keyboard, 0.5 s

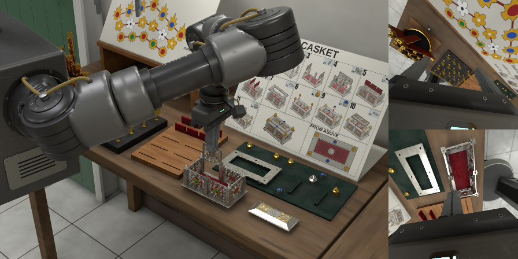R 47 685 1040, 0 100 0, -61 0 -79, 1. L -221 500 1483, 0 100 0, 98 0 -20, 110. Base. Camera 788, 0 52 85, 100 -1 0

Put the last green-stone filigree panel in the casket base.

R> f11 x1
